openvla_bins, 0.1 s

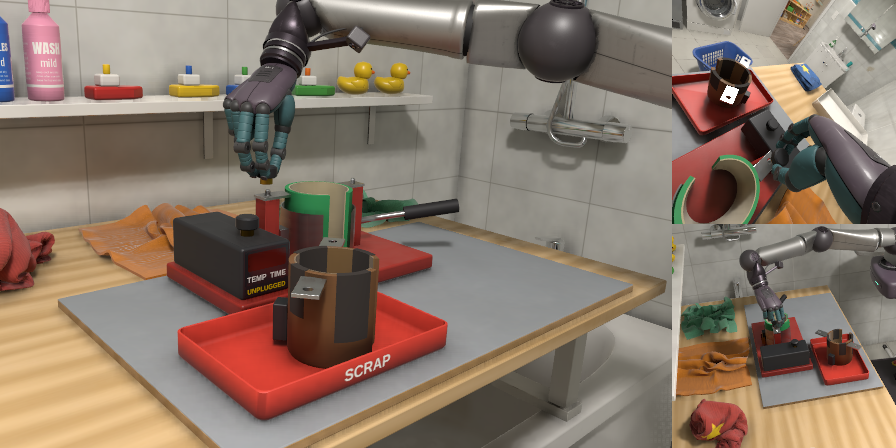R -91 -77 839, -4 97 26, -43 22 -87, 22, tips 15 29 124, 24 66 125, 6 66 125, -10 42 56, -22 42 51. Camera 324, 4 -96 -26

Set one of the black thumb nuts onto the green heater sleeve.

128 129 129 128 128 128 19 128 128 128 128 128 128 128 128 128 128 128 128 128 128 128
